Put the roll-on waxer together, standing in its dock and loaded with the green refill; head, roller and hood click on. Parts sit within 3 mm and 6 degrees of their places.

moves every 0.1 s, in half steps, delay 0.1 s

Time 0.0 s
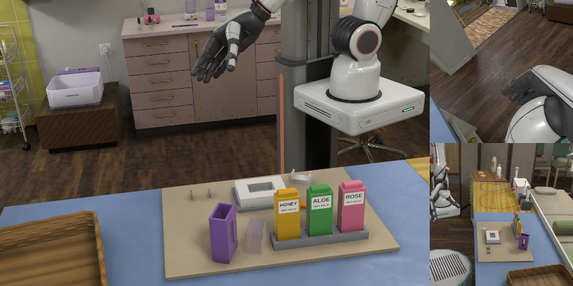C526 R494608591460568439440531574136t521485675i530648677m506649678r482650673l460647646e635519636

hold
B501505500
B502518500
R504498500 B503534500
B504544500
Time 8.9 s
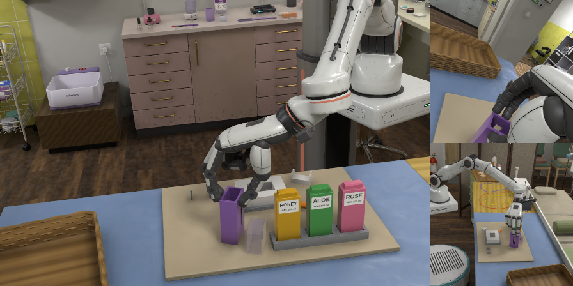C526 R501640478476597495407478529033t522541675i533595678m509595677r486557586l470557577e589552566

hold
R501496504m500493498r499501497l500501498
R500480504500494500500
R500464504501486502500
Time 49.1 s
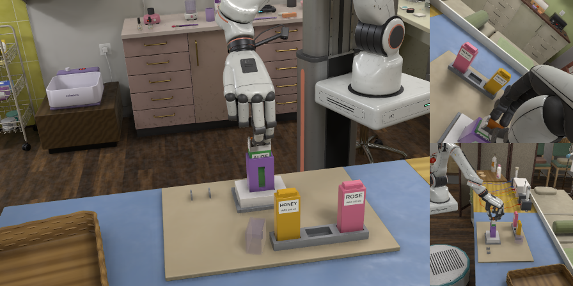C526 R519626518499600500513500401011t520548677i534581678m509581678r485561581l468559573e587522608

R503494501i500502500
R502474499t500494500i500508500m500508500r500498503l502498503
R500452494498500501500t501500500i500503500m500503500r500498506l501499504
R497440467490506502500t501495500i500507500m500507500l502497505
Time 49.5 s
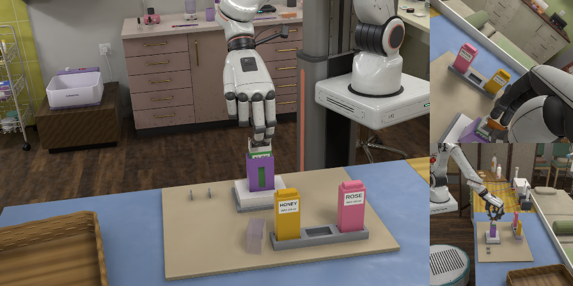C526 R519625518499600500513501401015t520546677i533583678m509583678r485561581l468559573e587522609

R496444437484512504500t501492500i500509500m500510500l501498507
R493470412482516503500t500486500i500515500m500515500r500500503l501499506
R491498402480518504500t500483499i500517500m500517500r500500503
R486536411484520502500t500482499i500518500m500517500r500500503l501500502
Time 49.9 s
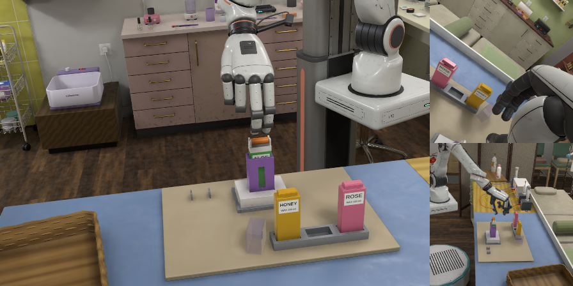C526 R518613508497600493507493401033t521539677i533594678m509594678r486559587l470555581e589522607

R482560423487522499500t500486500i500514500m500514500r500500503l500500502
R479580433488522498500r500500503
R480588439491520499500m500504500r500499502
R487588447493520499500r500499502l501500500
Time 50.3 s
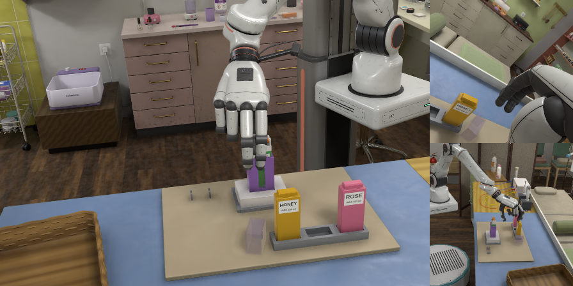C526 R514624487496598483490482402076t521518677i534615678m509615678r486559592l469555585e583528598

R489584451495520498500
R493566462496514500500r500499501
R498546473496510501500
R499522487
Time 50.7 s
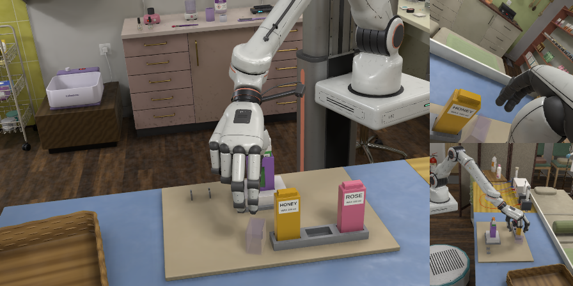C526 R511640477496598481478481404077t521517677i534616678m509616678r486558593l470555585e578537589

hold
hold
R501498502500500500500
R503500501
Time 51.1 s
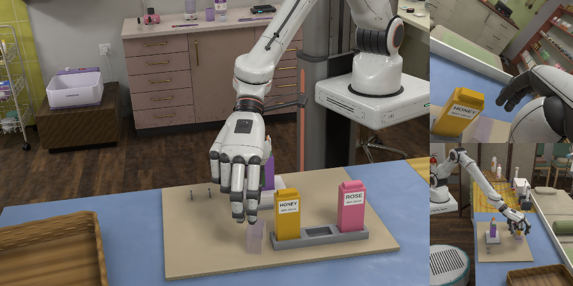C526 R511645474495598480475479405078t521517677i534616678m509616678r486557594l470555585e578538587

hold
R503502501
R504512499
R505526496t501503500i500497500m500497500
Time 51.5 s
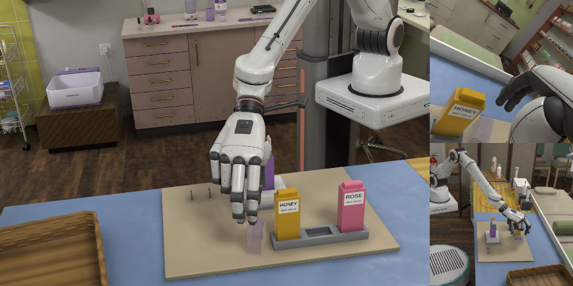C526 R511645474495598480475479405078t521517677i534616678m509616678r486557594l470555585e578538587

R509540494t501505500i500495500m500495500
R510546494m500495500
R509540494t500504499i500498500m500498499
R505526496t500512499i500494500m500494499r500501496l500501497
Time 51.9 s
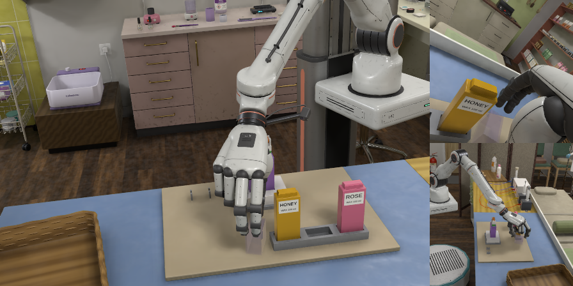C526 R512654473495598480475480405069t522521677i533612678m509612678r486557594l470555585e576542584

R504514499t500503500i500495500m500495500r500500501l501500500
R504508499t500503500i500495500r500500501l500500501
Ri500499500m500500501
Rt501513498i500495499m500496499r500500498l500500498
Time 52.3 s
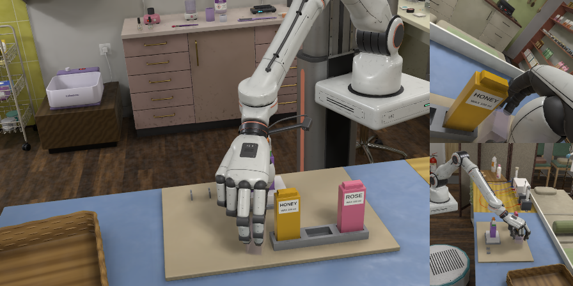C526 R513658472495598480475479405058t521527676i533607678m509607678r486557593l470556584e575544582

Rt502525495i499489498m500489497r500500496l501500496
Rt503531493i499485498m500486496r500500496l501501496
Rr500500496l501501496
Rt503531492i498483497m499484495r500500496l501501496
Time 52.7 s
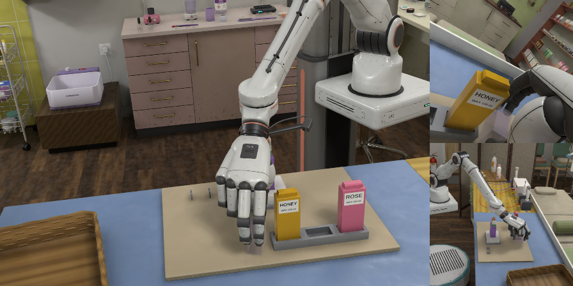C526 R513658472495598480475480405054t521530676i534606678m509606678r486557590l470556581e575544582

R501494502500502500500m499484496r500501496
R499472507497506499500r500501496l500501497
R496446512496510500500r500501496l500501497
R492438518496522501500
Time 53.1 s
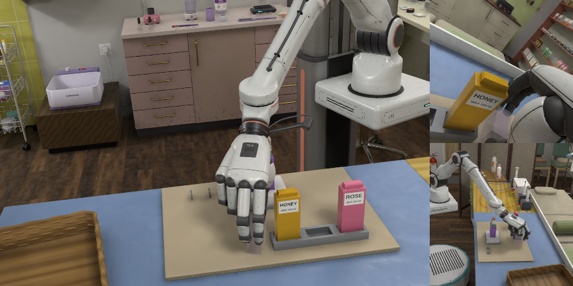C526 R513656472495598480473479406053t521530676i533605678m509605678r486558585l470557577e576543583

R491446525497532503500i499484497r499501497l500501497
R495452526498536505500
R498456527500538506500m500486496r499502498l500501498
R502458527501538508500
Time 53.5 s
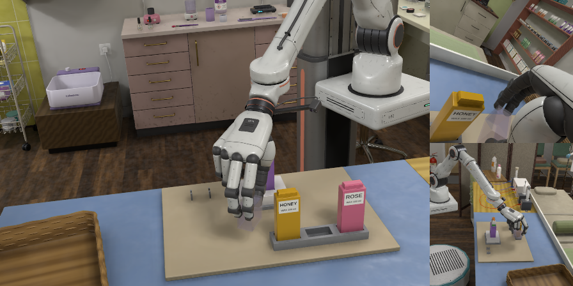C526 R511644476489597478455476414053t522530676i534605678m509605678r486558581l469559574e583534589

R506456530501536508500
R512456536501536508500r500502498
R515454542502538506500
R518450545501538504500
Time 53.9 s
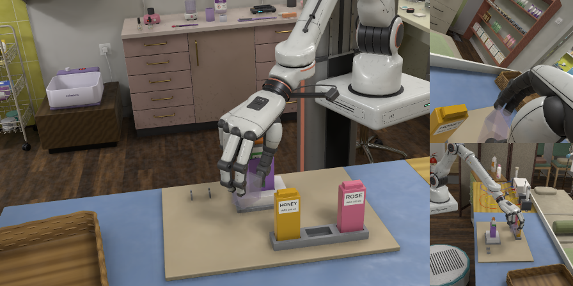C526 R510634483478596482434472430053t521530676i534605678m509605678r485560580l469559573e592527593

R520446550501538502500
R520442556500538500500
R522442560499538498500
R522446566500538494500
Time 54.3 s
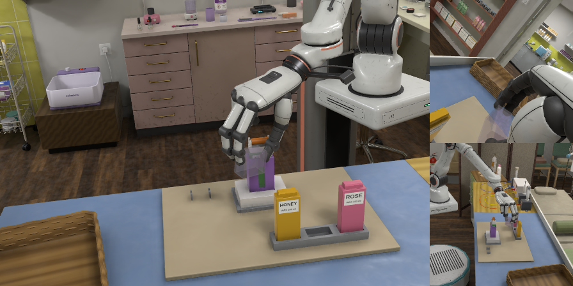C526 R514622493473595488418470452053t522530676i534605678m509605678r486561579l469559572e601521601

R522452571501536491500
R519468574502534488500
R516484571502532488500
R510500558504526490500
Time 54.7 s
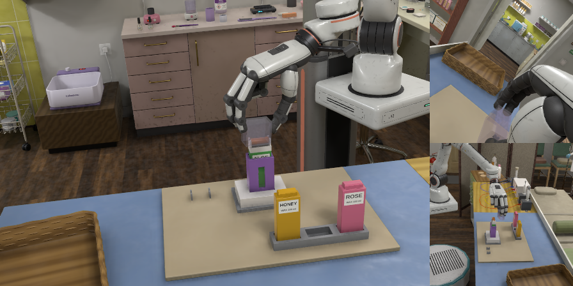C526 R518613507474596492407473474053t522530676i534605678m509605678r486561579l469559572e608516609

R508506542505518491500
R504506520503510497500
R501502508
hold
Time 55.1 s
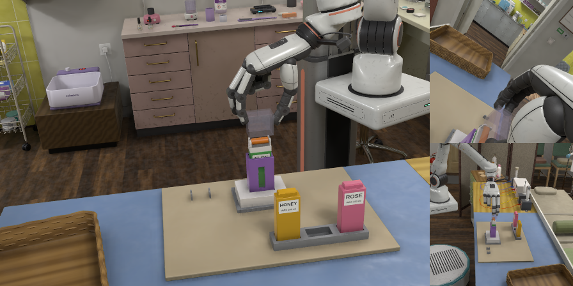C526 R520613518480598497403480490053t522530676i534605678m509605678r486561579l469559572e609515612

R501498502502500499500
hold
hold
hold
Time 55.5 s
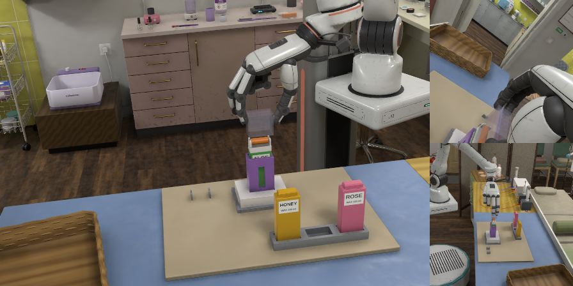C526 R520613518480598498403480490053t522530676i534605678m509605678r486561579l469559572e609515612

hold
R500510500500498500500
R498522501499496498500
R499526503
R501518502498500501500
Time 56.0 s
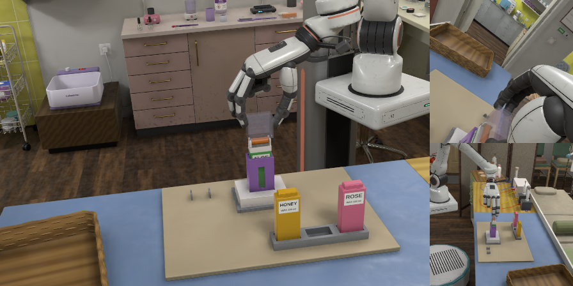C526 R520616518481598498403481489053t522530676i534605678m509605678r486561579l469559572e608516611

R501510502
hold
hold
hold
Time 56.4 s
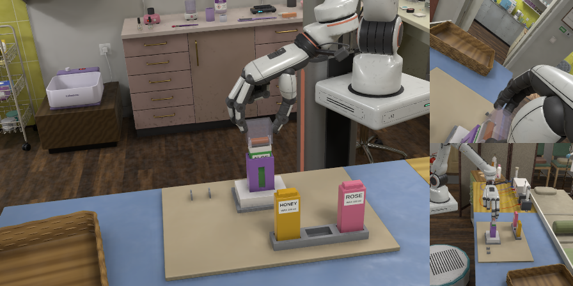C526 R519619518480598497403480489053t522530676i534605678m509605678r486561579l469559572e608516610

R503518501t504536490i498482496m499483495
R503538501t504537489i498481496
R500544500
R500536500
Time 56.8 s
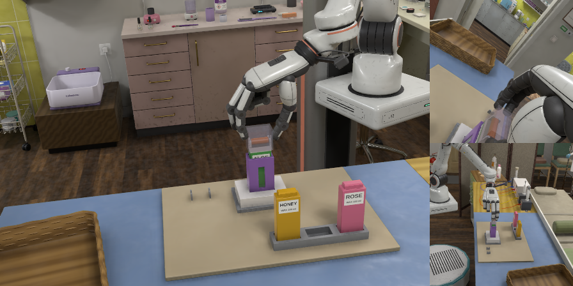C526 R520623518480598497403480489053t522530676i534605678m509605678r486561579l469559572e607517609

R501528502
R501522502
R499528503
R499536503
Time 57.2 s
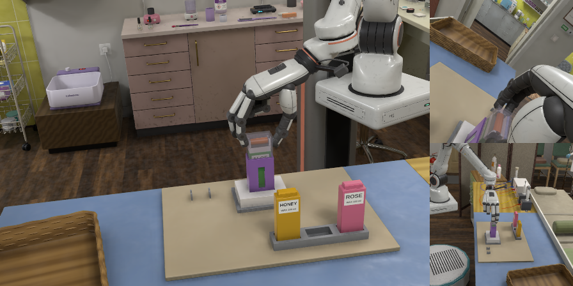C526 R520627518480598497403480489053t522531676i534605678m509605677r486561579l469559572e606517606

R499538503
hold
hold
R499526503
R499516503
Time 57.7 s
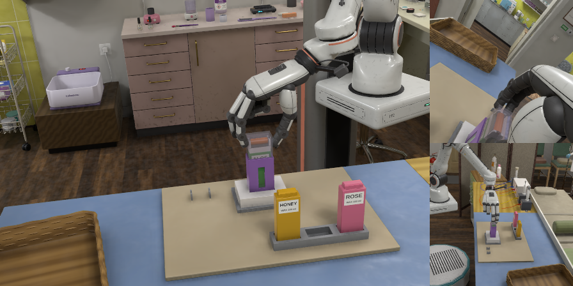C526 R520628518480598496403480489053t521531675i534605678m509605677r486561579l469559572e605518606

R499508503
R501498502
R501490502
R503482501
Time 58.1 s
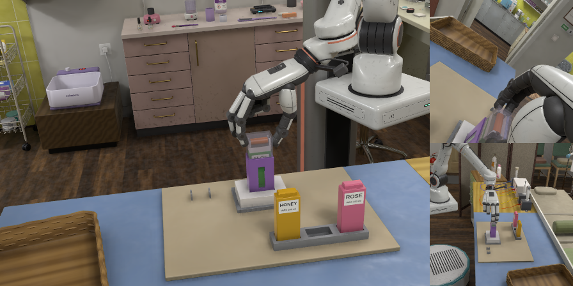C526 R520627518481598497403480489053t522531676i534605678m509605677r486561579l469559572e606517607

R503482501
hold
hold
R501500502
R501504502t502528493i499486497m500487496
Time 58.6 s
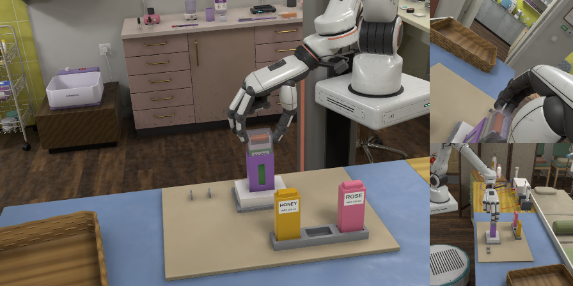C526 R520625518480598497403480489053t522531676i534605678m509605677r486561579l469559572e606517608

R500504500t500510498i500495499m500495499
R500504500t500499500i500501500m500501500
Rt500499500
Rt500499500i500502500m500502500
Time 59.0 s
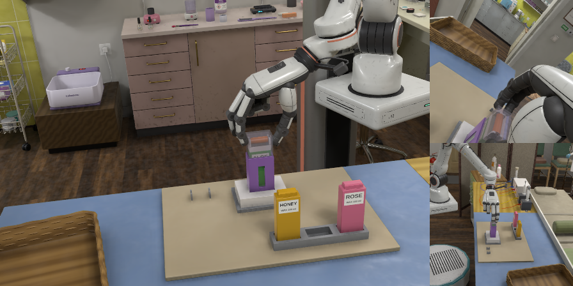C526 R519627518480598497403480489055t521529676i534605678m509606678r486561579l469559572e606517607

R501496502t500499500i500503500m500502500
R501494502t500497500i500504500m500504500
R501478502t500489500i500509500m500509500r500498506l501498505
R503458503t500485500i500513500m500514500r500498505l500498504
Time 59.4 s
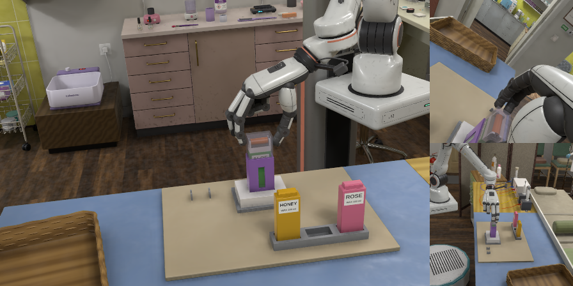C526 R519626518480598497403480489061t521526676i534609678m509609678r486561579l469559572e606517607

R507438508t500485500i500514500m500514500r500497509l501497508
R513426516i500508500m500508500r500499506
R523432532r500500505l500500504
R533448545r500500503l501500502
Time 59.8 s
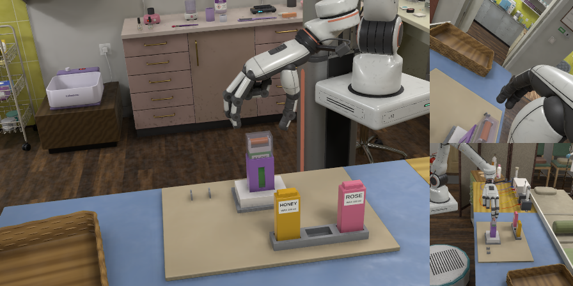C526 R520614520480598497403480489093t521510676i534624678m509624678r486558588l469556580e609515613

R532464543r500500503l501500503
R523476530
R510488515r500499502l500500502
hold
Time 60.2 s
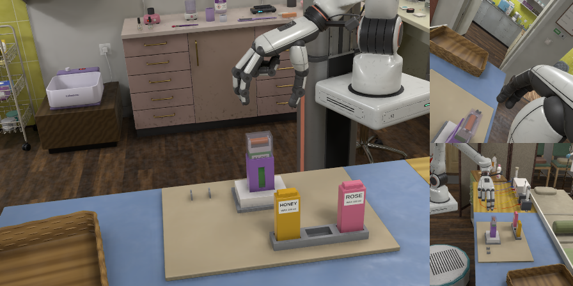C526 R526606527480598497403480489094t521508676i534624678m509624678r486558592l470556583e615513624

R501500502r500499501
hold
hold
hold
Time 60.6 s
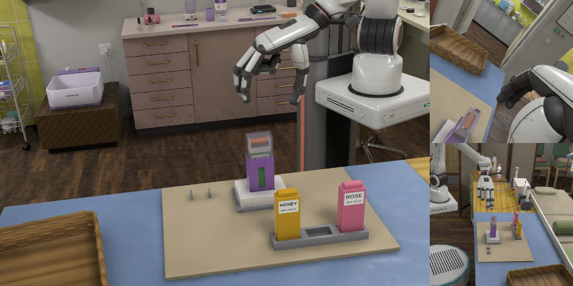C526 R527605528480598497403480489094t521508676i534624678m509624678r486557593l469556584e616512625

R500500500
hold
hold
hold
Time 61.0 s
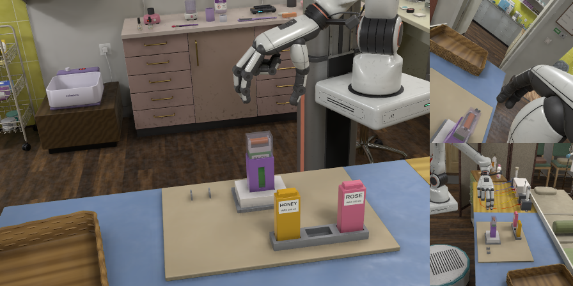C526 R527605528480598497403480489094t521508676i534624678m509624678r486557594l469556584e616513625

hold
hold
hold
hold
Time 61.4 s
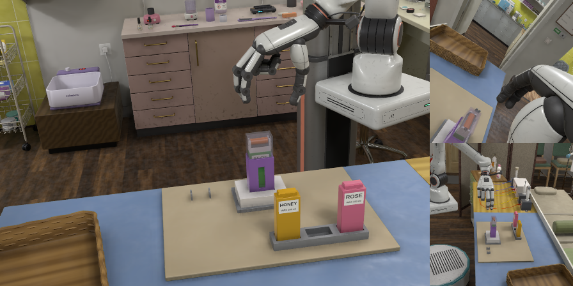C526 R527605528480598497403480489094t521508676i534624678m509624678r486557594l469556584e616513625

done
